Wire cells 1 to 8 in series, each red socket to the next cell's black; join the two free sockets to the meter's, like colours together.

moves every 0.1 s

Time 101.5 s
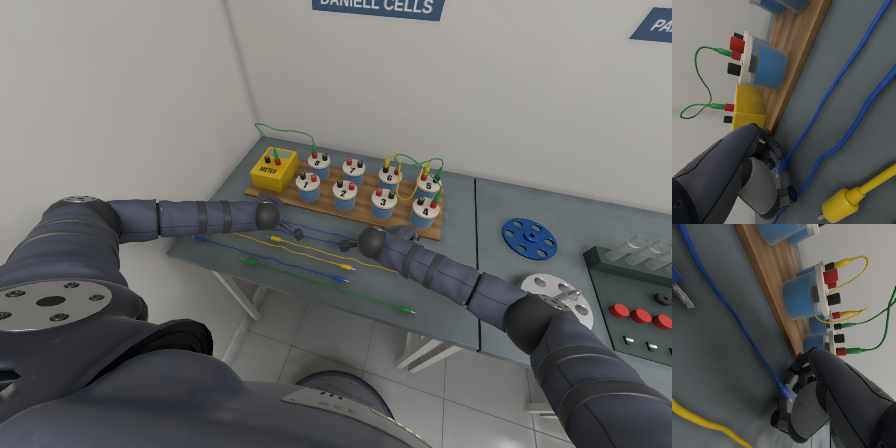C553 R553659346552584485528499596009t518530606i518564608m506543574r490540566l479539560e582599279 L444659378447584516472501404008t517470606i518436607m507457574r490460566l478461559e399581312

Lt500495500
Rt500504500i500495500
Ri501495500 Li501505500
Rt500502500i501495500
Rt500499499i500499499 Lt500502499i500502499
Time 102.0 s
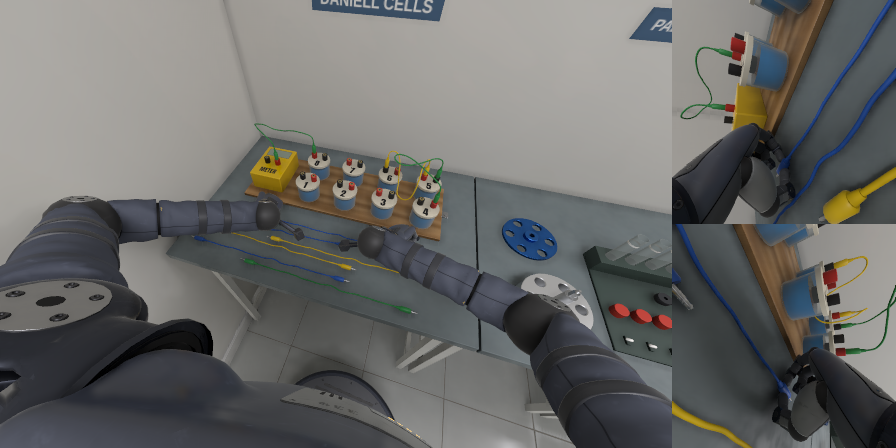C553 R553659346552584485528499596002t517534607i518559608m506543574r490540566l479539560e581599279 L444659378448584516471501404002t517466606i518441608m507457574r490460566l478461559e399581312

Rt501502498i501497498m500500499r500500498l500500498 Lt501498498i501503498m500500498r500500498l501500498
Rt501505496i501494496m500500497r500500497 Lt501495497i501505497m500500497r500500497
Rt501506497r500500497l501500497 Lt501494497i501505497m500500497r500500497l501499497
Rt500506497i501493497m500500497r500500497 Lt501494497i501507497m500500497r500500497
Rm500500497r500500497l501501497 Lt501494498m500500497r500500497l501500498
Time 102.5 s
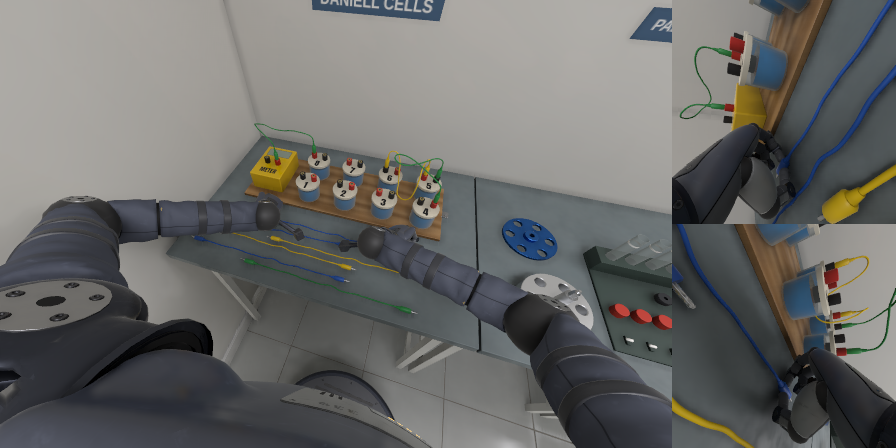C553 R553659346552584485528500596002t518534605i518559607m506543570r490540562l479539556e582599279 L444659378448584516471501404002t518465605i518441607m507456569r490460562l479460556e399581312

Rm500500497r500500497 Lm500500497r500500497l500500498
Rm500500497r500500497l500500498 Lm500500497r500500497l500500498
Rt501507497m500500497r500500497l500500498 Lm500500497r500499497l500500498
R501499500 L502498500
R501493503i501492497m500500497r499501498l500501498 L505491502t500493497m500499497r500499498l500499498
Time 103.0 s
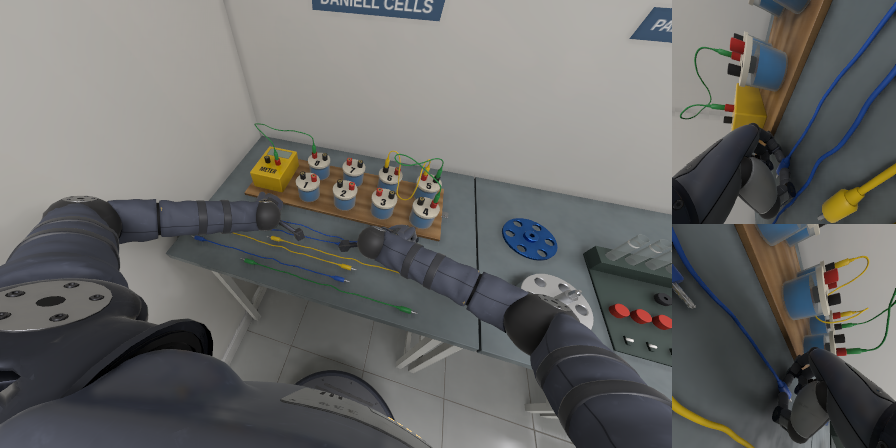C553 R553658346552584485528500596002t518534606i518558607m507543566r491540558l479540553e582599279 L445658378448584516471500404002t518465606i518441607m507456565r490459558l479460553e399580312

R501485507t500506498i501493498 L510482506499499499500t500495498i501505498
R500477511501501502500t500503499i501496499m500501498 L515475509499498497500t500498499i500503499r500499499
R500474513502503506500i501497499r500502499l500501499e505487508 L519471510498496493500r499498500l500499500
R501474514503506511500m500501501r500502500l500501500 L519471510497493488500m500500501
R502475514505509514500i500497498 L519472511497491485500t501497499
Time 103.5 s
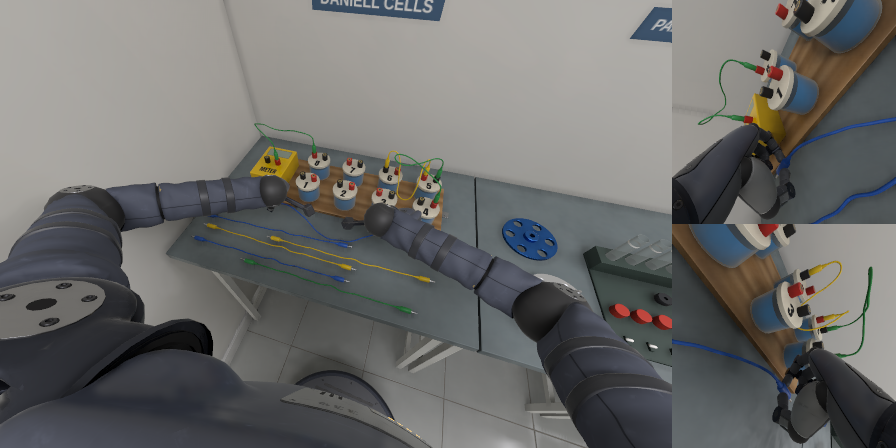C553 R553646352541590485534500594002t518534606i519558608m507544564r490542557l478541552e584594282 L454645382458590509479500402002t517466606i518441608m507455564r490458557l478458552e401578315

R501476514506510516500t500503499l500500501 L519474510497491484500e503491507
R501477514507509516500 L519475511497491483500
R502478515508509515500 L519476511497490483500
R501479516508510515500 L520478511498490483500
R500479516509510515500 L522479512499491483500
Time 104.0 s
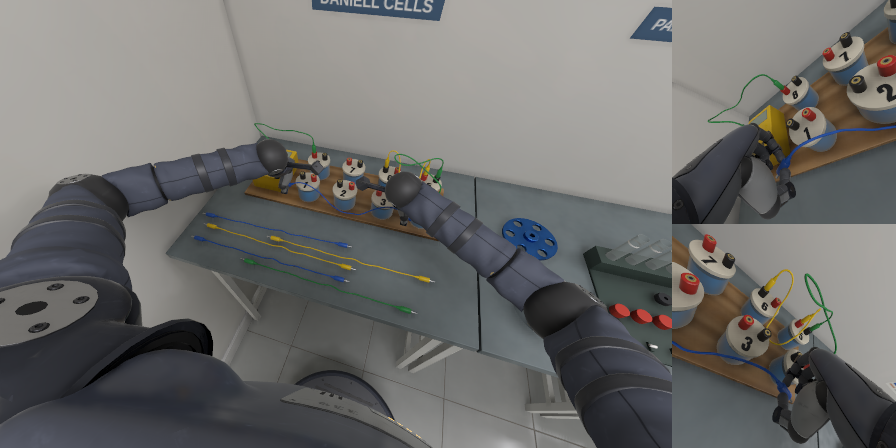C553 R552635361511599493550500586003t517534606i518558608m507545564r490542558l478541552e587593282 L465633388487599500497500400002t518466606i518441608m507455564r490457557l478458552e403575318

R501480517509510515500 L523480512500491483500
R501481518510509514500 L523481513501490483500
R502482518511509514500 L523483513501491483500
R501484519511510513500e502499500 L525485513502491483500
R501485521511510513500 L525487513502490483500
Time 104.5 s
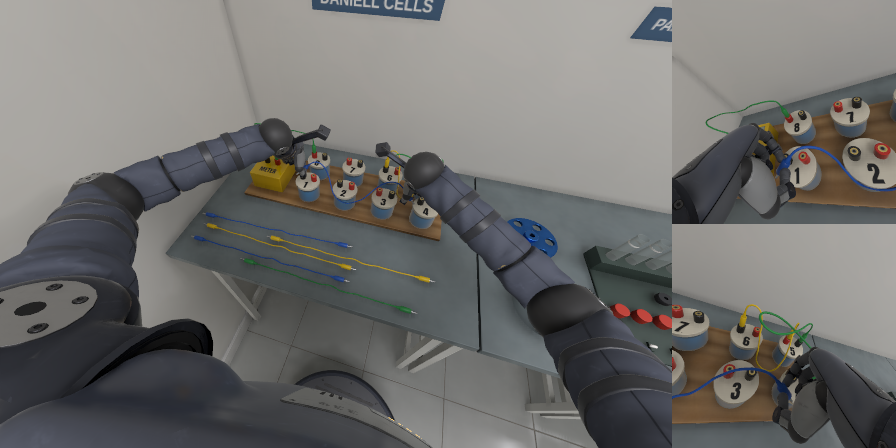C553 R551625372486598512565500576003t517534606i518558608m507545564r490542558l478541552e588592281 L479623395519598503514500401002t518466606i518441608m507455564r490457557l478458552e407576321

R501486523512509513500 L526489514503491483500
R501489523512509512500 L526492515504491483500e513507505
R501492523513510512500 L528494514504491484500
R500493524513510512500 L528496514504490484500
R501496525514509511500t501504498i501495498m500500501 L528498514505490484500
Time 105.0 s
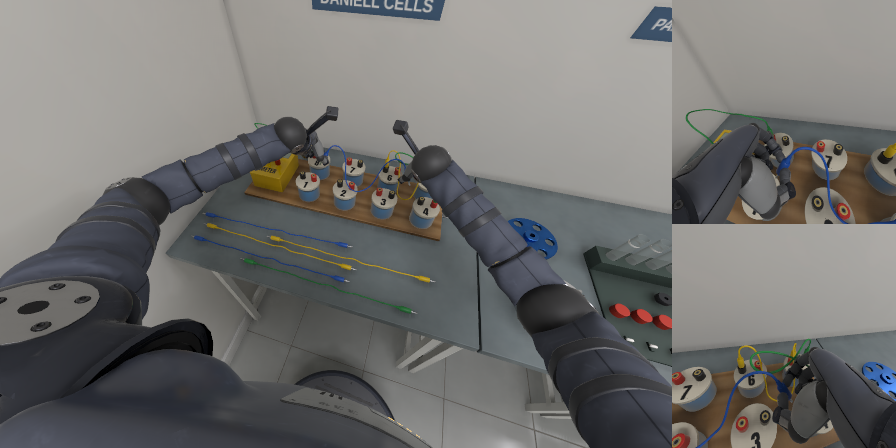C553 R551619386468587538577501563003t517534606i518558608m507545564r490542558l478541552e585594281 L495619404546588515532500405002t518466606i518441608m507455564r490457557l478458552e415581323

R501499525514509510500i501496498 L528500514506491484500
R500501525514510510500i501495498 L528501515507491484500
R500501526515510509500t500505498m500500499 L528502514507490484500t500497499i501504498m500500501r500500501
R500503526516510509500t500506497i501494497m500500498r500501499l500500499 L528503514507490484500t500496499i501505498r501500500
R501505526515510508500t500507497i501493496e484498506 L529505515508491485500t500495498i501506497m500500499r500500499
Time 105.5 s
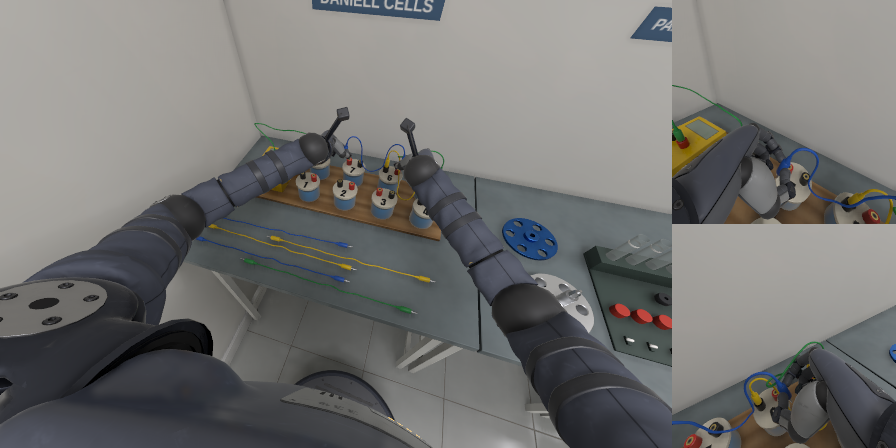C553 R551620401463567565587501549002t518534606i518558608m507545564r490543557l478541552e577597282 L511619413565568534547499412002t518466606i518442608m507455565r490457558l478458552e428591323

R501508527514509507500t501508497i502492496e485490511 L531507516508491486500t500496498i501505498l500500499
R501510525512507506500r500500499e485486513 L530509515507492489500t500495498
R500513517507504503500t501508496e487487511 L522514511505495494500t500494497i501506497
R500511509503502501500t501508496e492489509 L513512506502498497500t500493497i501507496r500499499
R500506504t501507497i500492496e497493505 L506507502m500499499
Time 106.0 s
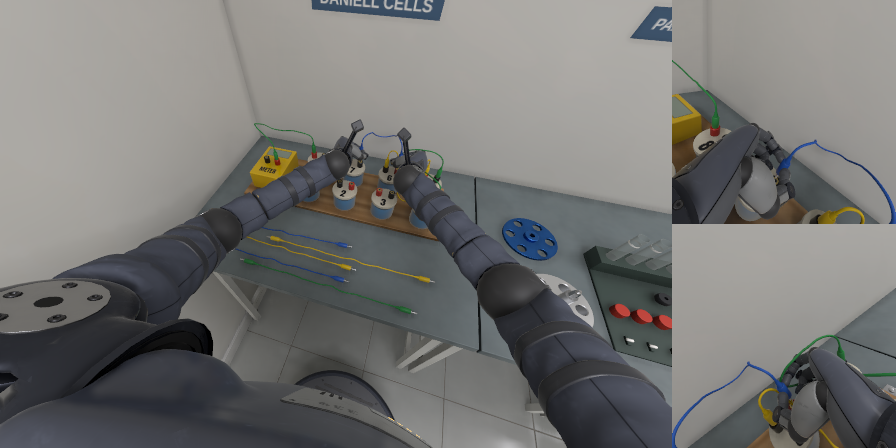C553 R551625411465554576591501541002t518534606i520557608m507545563r490543556l478541551e570591288 L523625419570555546555499416002t517466606i518442608m507455563r490457556l478458551e443599321

R500502501t500505498i499495497m500501499e499496503 L502502501t500496499i501504498
R500501500t500504499i499496498m500501500e500498501 Lt501497499m500500501
Rt500504498m500500501r500500501 Lr500501501l501500501
Rl501500501
Rm500499502 Lt500497498m500500501r500501501
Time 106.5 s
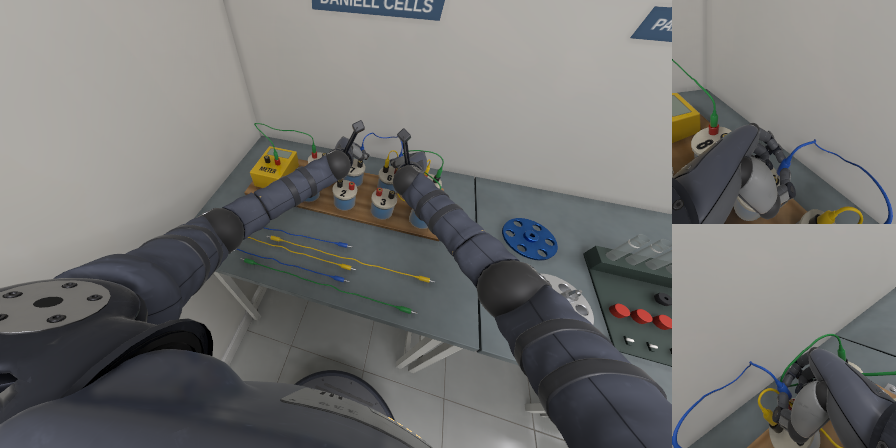C553 R551625411465554576591500541002t517534606i518558608m507545564r490543557l478541552e570590289 L523625419570555546555499417002t518466606i519442608m507455564r490458557l478458552e444599322

hold
hold
hold
hold
R501502500503500501500i501495497 L499503500501500500500t500496499
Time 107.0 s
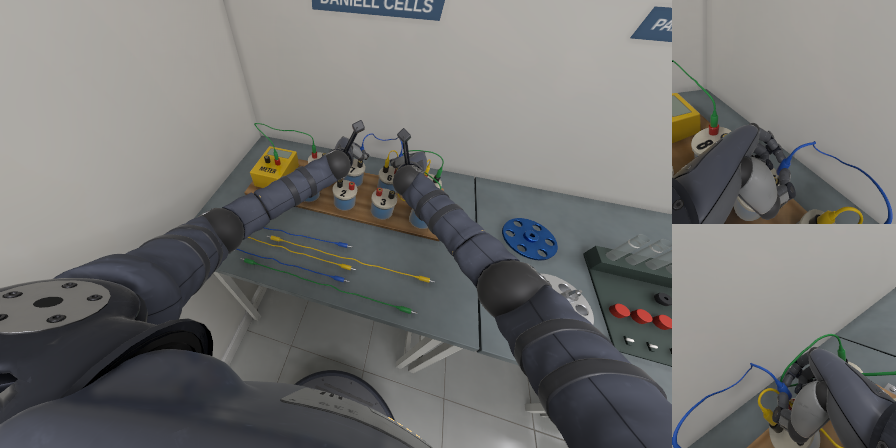C553 R551625411465554577591500541002t517534606i518558608m507544565r490543557l478541552e570590289 L523625419570555546555500417002t518466606i519442608m507455565r490458557l478458552e444599322

R501503501505500502500t500505498i501494497m500500499e502501499 L499506500502500499500t500495498r500499500
R501504500504500501500r500500499l500500499 Li501505497m500500499r500499499l500500499
R501503500m500501498 L500503500
R500504500e501497501 L499502500m500500498
R499503500e501495503 L499503500
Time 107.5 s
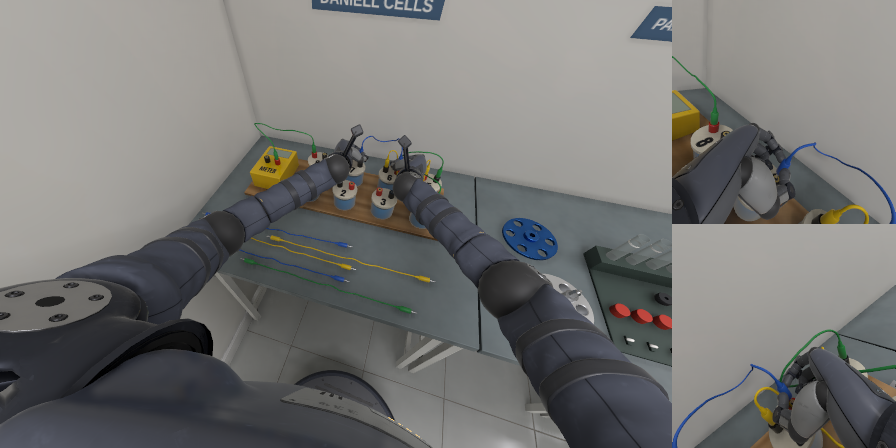C553 R551627411465550579591500541002t517534606i518558608m507545563r490543556l478541551e570590289 L522627420570554547555500417002t517466606i519442608m507455563r490457556l478458551e445600321

R500502500e501496502 L500503500
R500503500e500497501 L500503499
R500503500e500497502 L500503499
R500502500e500497501 L500502500
Re501498501
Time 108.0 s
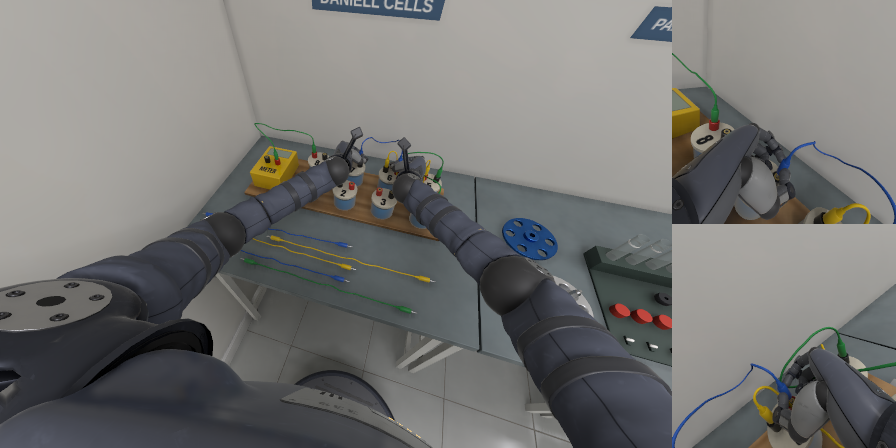C553 R551628411465550579591500541003t517534607i518558608m507545563r490543556l478541551e570588290 L523629420570554547555500417002t517466606i519442608m507455563r490457556l478458551e445601320

hold
hold
hold
hold
R500501499t501508496i502492496 L500500500t501492497i501507496m500500501
Rt501511495i502490495 L500501500t501490496i501509495
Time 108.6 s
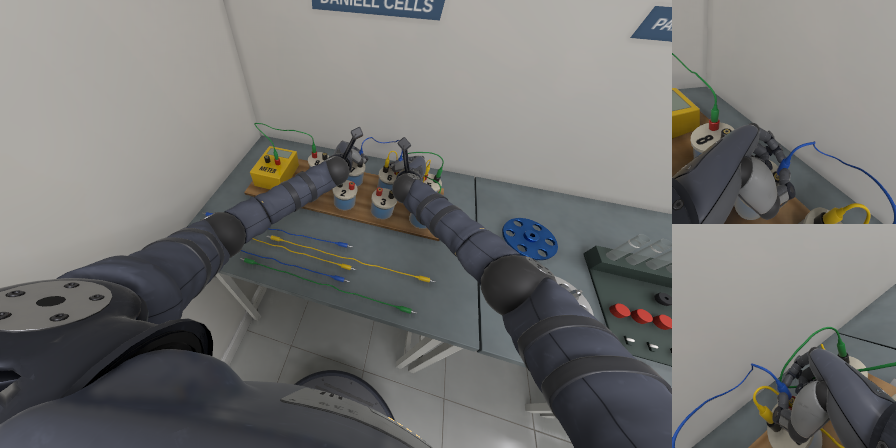C553 R551628411465550579591500541002t517534606i519557608m507545563r490543556l478541551e571588290 L523628420570554547555500417002t517466606i519442608m507455563r490457556l478458551e445601320

R500503499i502490494e500497501 L500503499
R500505500e499496502 L500506499t501490495i502510495
R500507500t501512494i502488493e497498501 L500508499t501489494i502511494m500500499
R499510500t501514492i502487492 L501510499t502487493i503513492
R499512500t501516491i502485490 L501512499t501485492i503515491
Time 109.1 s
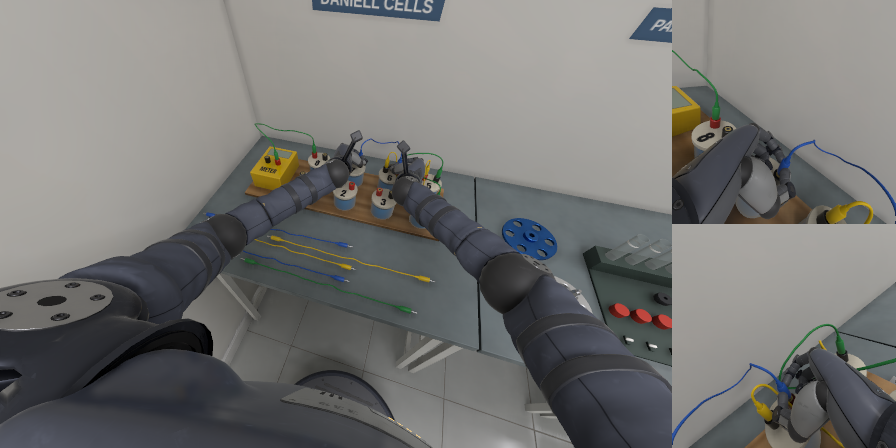C553 R551631412465550579591500541002t518535606i520557608m507545563r490543556l478541551e570587291 L523631420570553547555501417002t518465606i518442608m507455563r490457556l478458551e446602320

R499511500t502518490i503483489 L501512498t502483490i504517489
R499514499t502519488i503481487 L502514498t501481489i504518487
R498515499t502521487i504479485 L502515498t501480488i504521485
R498513499 Le500501499
hold
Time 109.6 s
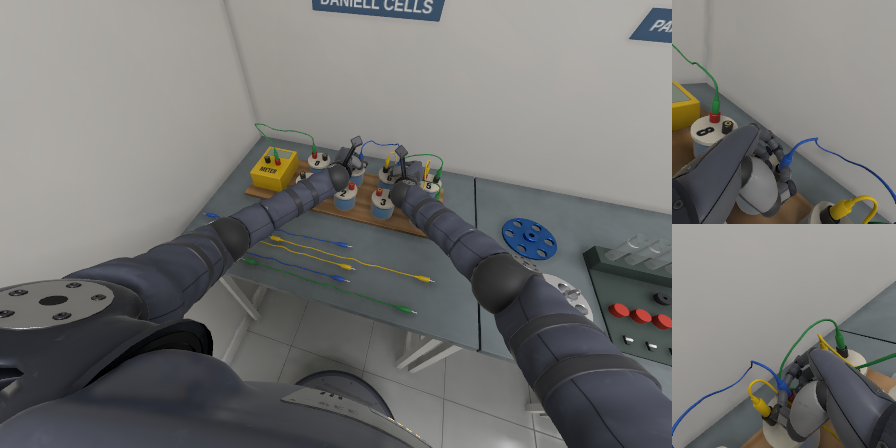C552 R551633412465549580591499541001t520536605i519558609m507545563r490543556l478541551e567588291 L523634420570553547555501417001t520464606i519441609m507455562r490457556l478458551e447603320

R499507499 L501505499
R500505499 L500502500
R501503500 L500500500
R501501500 L500498500
hold
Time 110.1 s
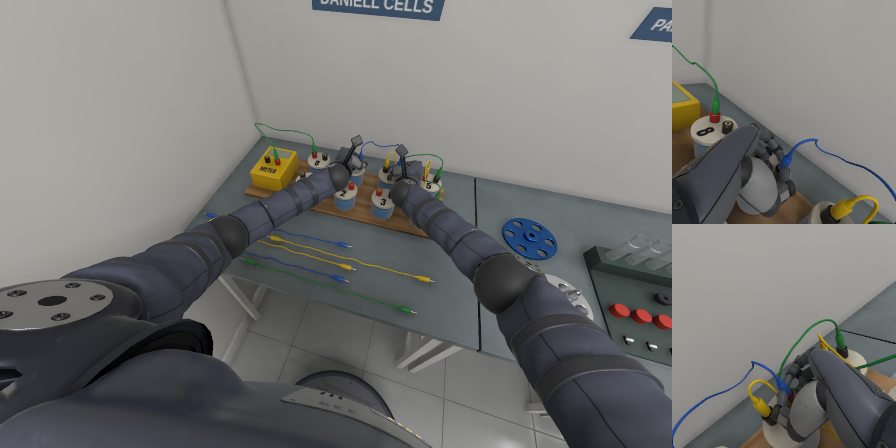C553 R551633411465550579591500541001t520536605i518558609m507545563r490543556l478541551e568588290 L523634419570554547555501417001t519464606i519441609m507455562r490457556l478458551e446602320

R501500500 L499498500
hold
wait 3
Lt501481488i504521483
hold
Lt501482489i504521484r500500499
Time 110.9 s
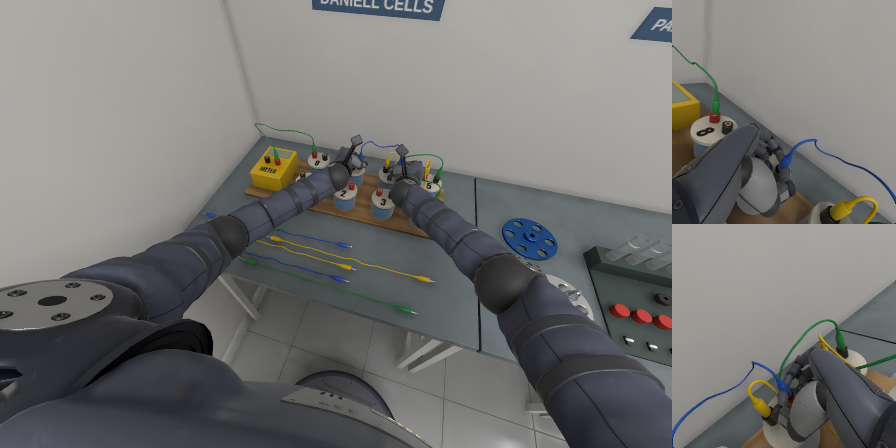C553 R551633411465550579591500541001t519536606i518558609m507545563r490543556l478541551e568588290 L523633419570554547555500416001t519464606i519441609m507455562r490457556l478458551e446602319

R501499499t500516492i503483489m500500499r499501499l500501499 L499498500t500486492i503517487r500499499
R501497499t500513494i503486491 Lt499491495i502513491
Rt500510495i502489493m500499501r500500501l500500501 L500497500t500496498i501506497r499500500
R501496499t499502498i500497496m500498507r501497503l501498504 L499496499t501500500i500499500r500501501
R502491495t499496501i500505498m500500508r500497508l501497507 L496491497t500501500i500498500
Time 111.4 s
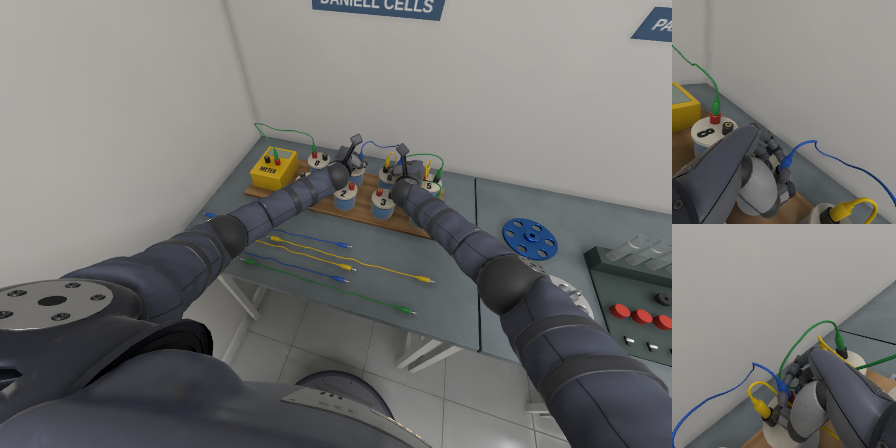C553 R551632411465550579591500541002t518534606i518558608m507543567r490541558l478541553e569588290 L522633419570554547555500417003t518465607i518440609m507455562r490457556l478458551e446602319

R504485490t499494502i499506499m500500509r500499505l500499504 L492485494t501503500i500496500
R503483483i499507500r500500503l500500502 L490484488t500504500i500496500
R500485476t500498499i500503500r500500502l500500502e534504488 L490488483i500496500m500501503r500501502l500501502
R499483467e539505483 L488487478t499502500i499498499m500501506r500503503l500501503
R500479458i500499500r500500502e542505478 L485483473m500500507r500501506l501503504e470499493
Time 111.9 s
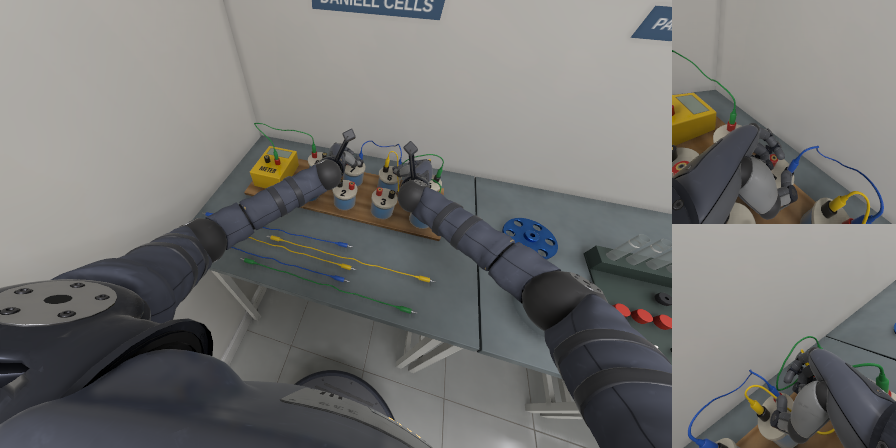C553 R552622398465550579591500541010t518530606i518565607m507544574r490541564l478539558e586589284 L517624411570554547555500417008t518469607i518436608m507456567r490460559l478460553e436602317

R502477452497498499500r500500502l501500501e543499476 L484480469499501501500m500500506r500501505l501501505e468496492
R504475451493496497500e542491479 L485480467499502502500m499500506r500501503e470494493
R508477454489494495500l501500501e539484482 L487480469497505506500t500501500r500500502l500499503
R511479458487492494500e536480484 L490482471494508510500r500500502l500500502
R516482462486492493500e533477484 L492482472492510513500i500501500m500500501
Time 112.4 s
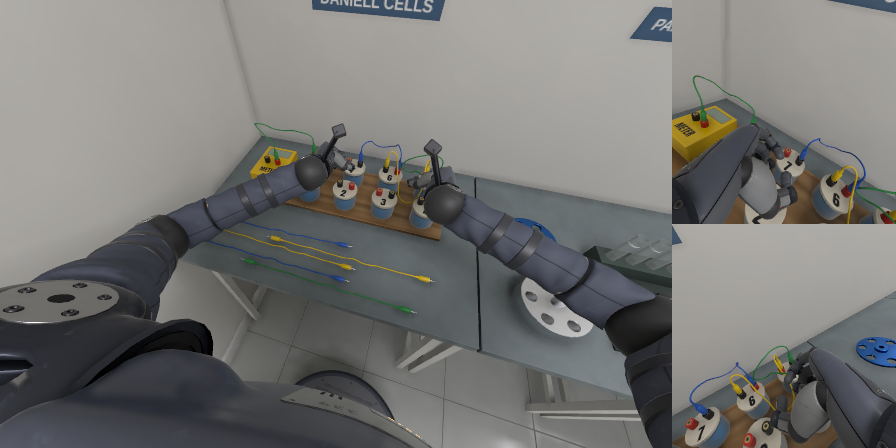C553 R556611373463565566587500549009t518530606i518564607m507544574r490541566l479539559e607584274 L510614394567564538548501412009t518470607i517435608m506456574r490460565l478461559e420597316

R522484465486492492500e531475483 L495483471492511515500r500500502
R529487470486492492500e530473482 L501482472493512515500
R536491475486493492500 L509484472494512515500
R539494477487493491500 L518488477494511516500
R538496475487492491500 L526492481495511516500
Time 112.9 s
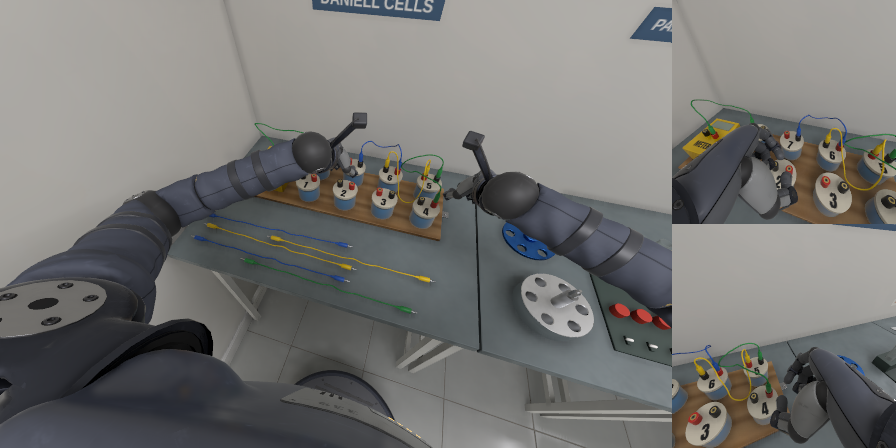C553 R574607357468584543580499560009t518530606i518564607m507544574r490541566l479539559e623572263 L513607379552584516529501404009t518470607i518436608m506457574r490460566l478461559e419588322

R536498472487492491500e521478476 L527495480496511516500
R533498469488493490500 L524497475496511516500
R530498465488493490500 L518497471497511515500
R527498463488493490500 L512497468498510515500
R522498467492495493500 L507499470498507511500
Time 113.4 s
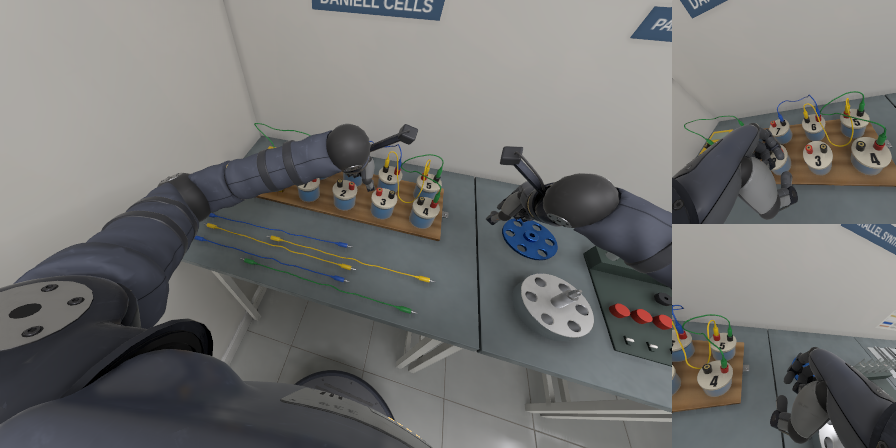C553 R591606339480596520571500570009t518530606i518564607m507544574r490541566l479539559e633563249 L522606364528596504510501401009t518470607i518436608m506457574r490460566l478461559e433584329

R517500473496498496500 L505500476499503505500e507497503
R510500483 L502500486
hold
L499500500
hold
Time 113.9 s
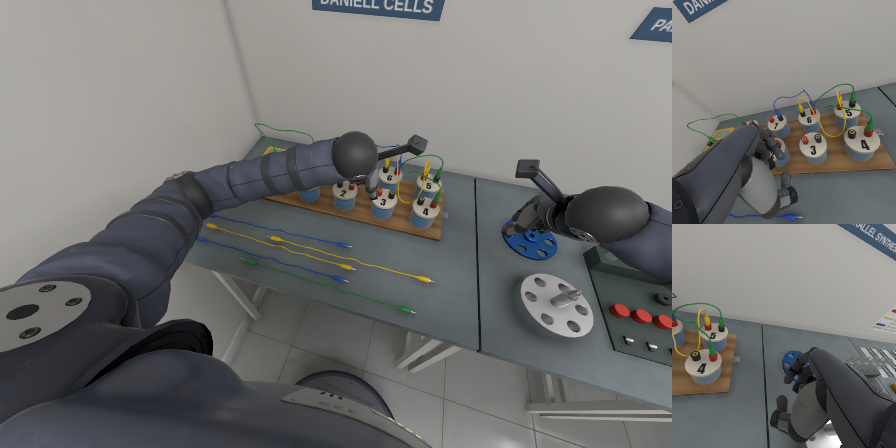C553 R595606333482597518571500571009t518530606i518564607m507544574r490541566l479539559e636561242 L523606359526597503509500400009t518470607i518436608m506457574r490460566l478461559e435583330

L500500500500501500500
hold
B500500497
R500500500 B500500484
B500500465
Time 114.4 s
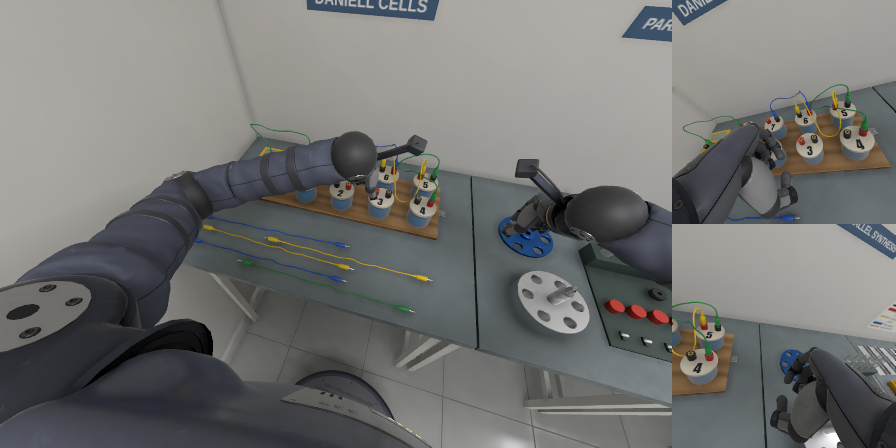C553 R595606333482597518571500571009t518530606i518564607m507544574r490541566l479539559e636561243 L523606359526596503508500400009t518470607i518436608m506457574r490460566l478461559e434583329

R502501499 L502500500 B500500451
B500500448
R502500498 B500500456
B500500474
hold
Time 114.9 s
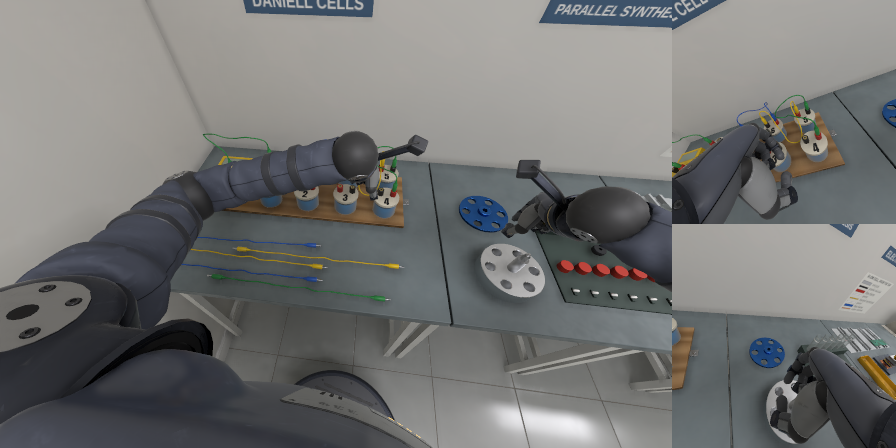C553 R595607333481596519571500571009t518530606i518564607m507544574r490541566l479539559e635561242 L523606359526597503508501400009t518470607i518436608m506457574r490460566l478461559e434583330

R496499502 L496500501
hold
L500500500
hold
hold
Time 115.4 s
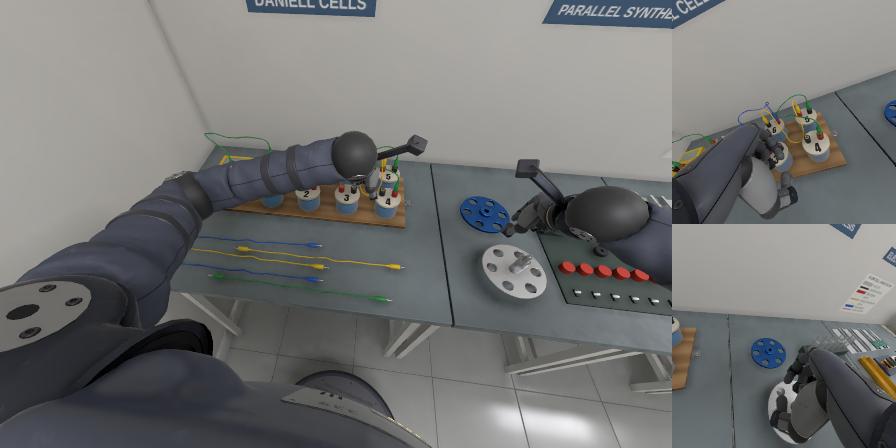C553 R595606333482597518571500571009t518530606i518564607m507544574r490541566l479539559e635561242 L523606359526597503508501400009t518470607i518436608m506457574r490460566l478461559e434583330

hold
hold
L489501498
L479504495499501499500
L467511493499503497500
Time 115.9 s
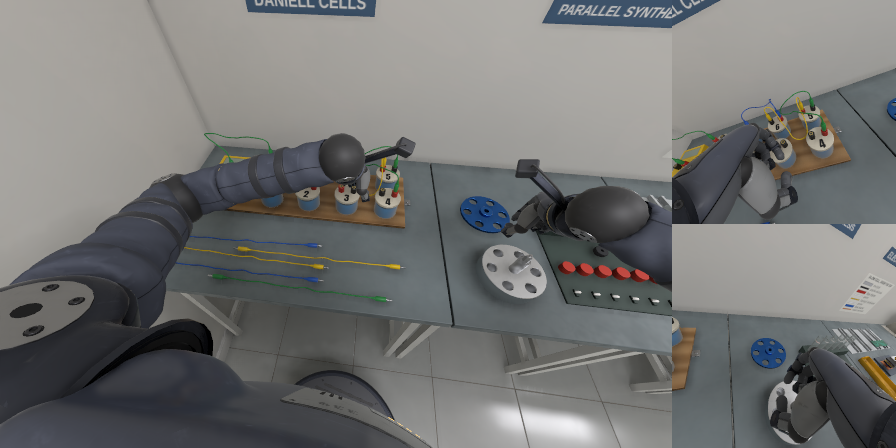C553 R595606333482597518571500571009t518530606i518564607m507544574r490541566l479539559e635561242 L517608358527596502507500400009t518470607i518436608m506457574r490460566l478461559e430583328

L459519492500504496500
L457527492500504495500
L460532493500504495500
L464536493500505495500e450491468
L467538493500505495500e456487469
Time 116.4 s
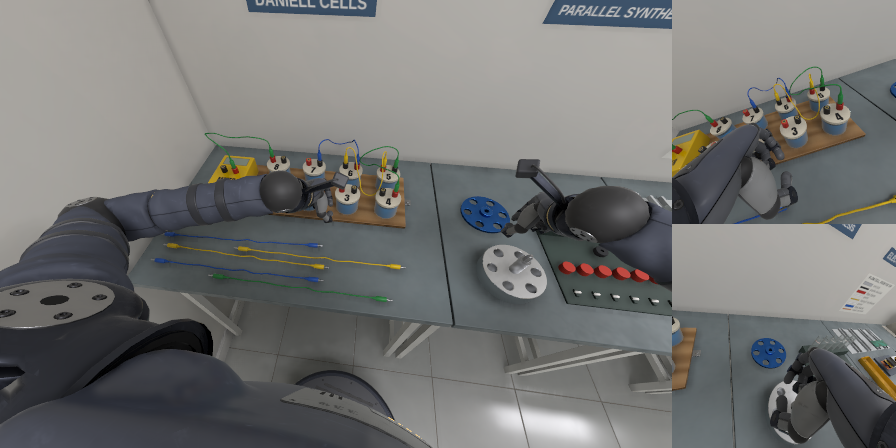C553 R595606333482597518571500571009t518530606i518564607m507544574r490541566l479539559e636561242 L497624354535593499499500400009t518470607i518436608m506457574r490460566l478461559e402583313

L469541493500504495500
L472542495500504494500
L477543496499504495500
L482542497499504496500
L490534498500502497500
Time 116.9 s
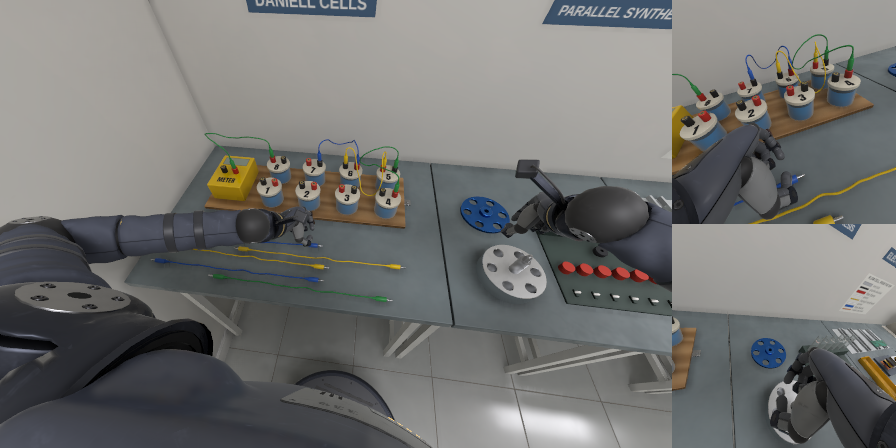C553 R595606333482597518571500571009t518530606i518564607m507544574r490541566l479539559e636561242 L484646351543590496491499400009t518470607i518436608m506457574r490460566l478461559e389580301

L496524499
L499513499
L500505500
L500501500
hold
hold
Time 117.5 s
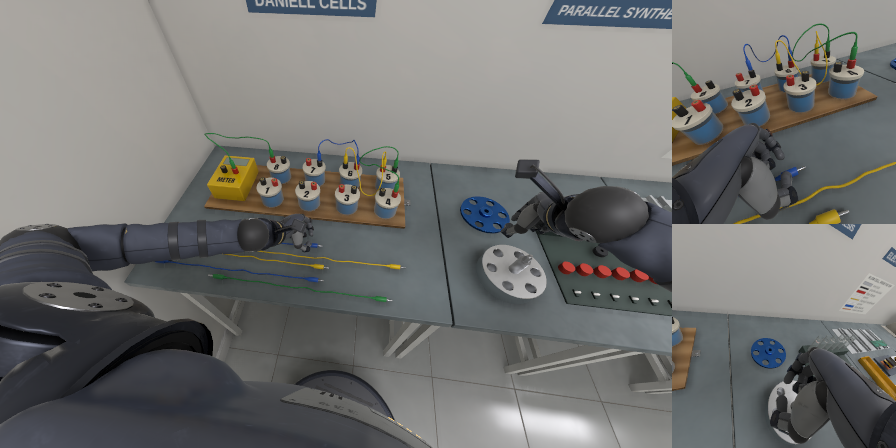C553 R595606333482597518571500571009t518530606i518564607m507544574r490541566l479539559e636561242 L484651351544590496491500400009t518470607i518436608m506457574r490460566l478461559e390583299

L501507500
L501515499
L501517499
L500514500e504506500
L500511500e503504501
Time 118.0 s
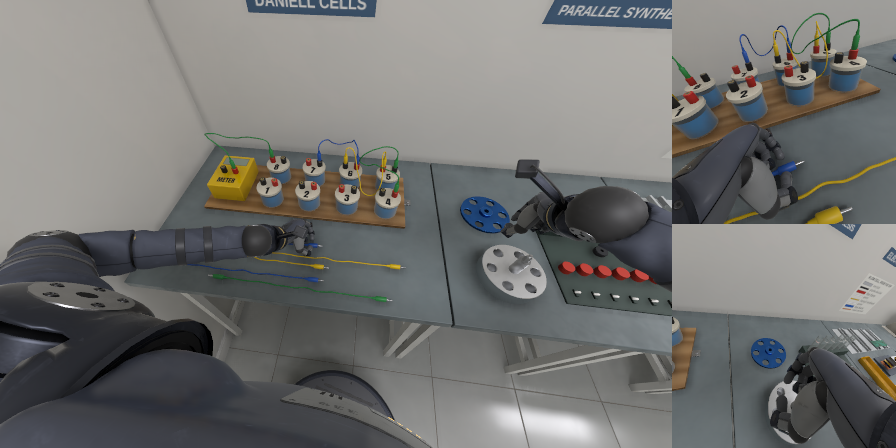C553 R595606333482597518571500571009t518530606i518564607m507544574r490541566l479539559e636561242 L484657351544590496491500400009t518470607i518436608m506457574r490460566l478461559e391586298

L500508500
L500505500
hold
hold
Lt500496500i501505500
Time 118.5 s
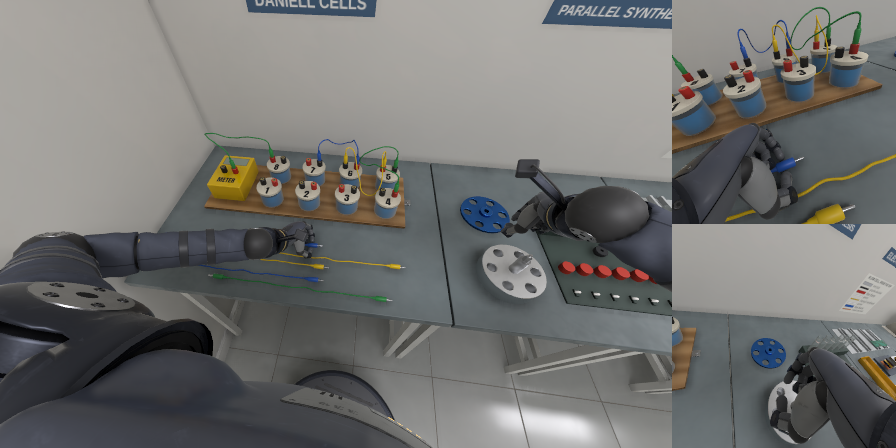C553 R595606333482597518571500571009t518530606i518564607m507544574r490541566l479539559e636561242 L484660351544590496492500400009t518470607i518436608m506457574r490460566l478461559e392587299

L500501500t500495500
Li501505500
Li500505500
L500501500t499499500i499501500
Lt499499498i500503498r500500499
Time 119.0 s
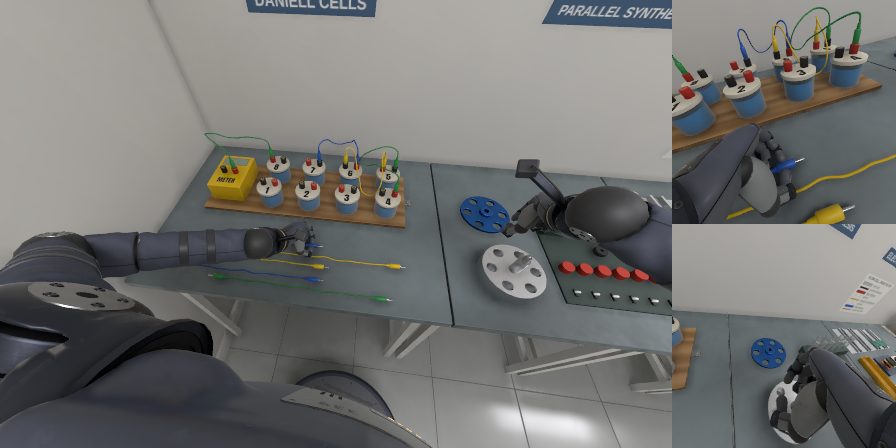C553 R595606333482597518571500571009t518530606i518564607m507544574r490541566l479539559e636561242 L484660351544590496492500400003t518467607i518441608m506457574r490460566l478461559e392587299

Lt500495497i501507497m500500497r500500497l501500498
Lt501493496i502509496
Lt500495498i501506498m500500497r500500497l501500497
Lt500494498i501506497m500500497r500500497
Lt500497499i500504498m500500497r500500497l500500498
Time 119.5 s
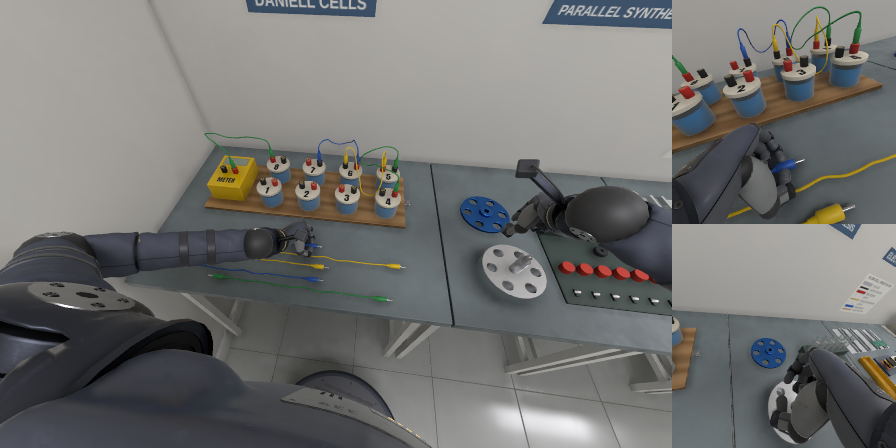C553 R595606333482597518571500571009t518530606i518564607m507544574r490541566l479539559e636561242 L484660351544590496492500400001t518466606i519443608m506456569r490460562l479461556e392587299

Lt501496498i501505498m500500497r500500497l500500498
Lt500495498i501506498m500500497r500500497l500499498
R499500501 L500500500t500493497i501507497m500500497l500499498
R495500503 L499493501i501508496m500500497r500499498l500499498
R489500506500499501500 L499483503t501492497l500499498
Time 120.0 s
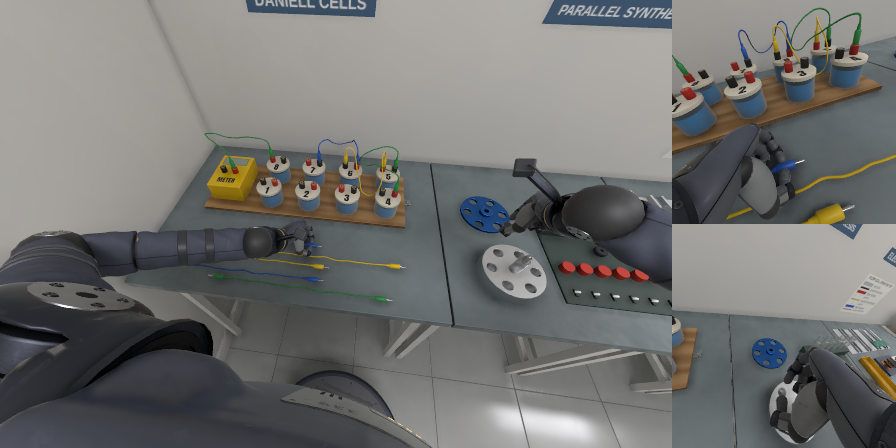C553 R593606334482597518571500571009t518530606i518564607m507544574r490541566l479539559e635561243 L484658351544590496492500400001t517466606i518443608m506456565r491460558l479459552e391586299

R482500510501497502500 L498472506501501502500t501495498i501506497m500499498
R477500512503496502500 L498467509501503506500t501497498i501504498r499499499l500499499
R475500513504494503500 L497465511501506511500m500499500r499498500
R476501513504493504500 L497466511502508515500m500500501l500500501
R477501513503494504500 L497467512503510516500t500496498r500499500
